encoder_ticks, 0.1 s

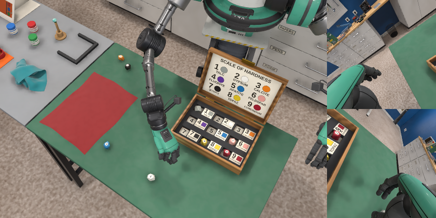R joints 47 21 -34 74 51 -66 -36, 617 -115 86, 14 -9 -99, 55 83 0, 33, tips 15 21 125, 24 69 126, 7 69 126, -10 40 66, -21 39 59. L joints 25 51 1 111 55 -86 7, 502 347 233, 1 0 -100, -98 18 -1, 96, tips 15 12 123, 21 -106 124, 4 -106 125, -13 -107 122, -28 -104 102. Torso joints 283. Base. Camera 1065 26 1122, -51 -18 -84, -33 95 0
2587,2290,1658,2894,2624,1298,1633,33,15,21,125,24,69,126,7,69,126,-10,40,66,-21,39,59,2329,2630,2059,3314,2671,1073,2131,96,15,12,123,21,-106,124,4,-106,125,-13,-107,122,-28,-104,102,283,0,0,2048

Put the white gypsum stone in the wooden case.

2624,2260,1663,2773,2575,1365,1655,45,15,17,124,24,77,125,7,77,126,-10,40,66,-21,39,60,2329,2630,2059,3314,2671,1073,2130,96,15,12,123,21,-106,124,4,-106,125,-13,-107,122,-28,-104,102,283,0,0,2048
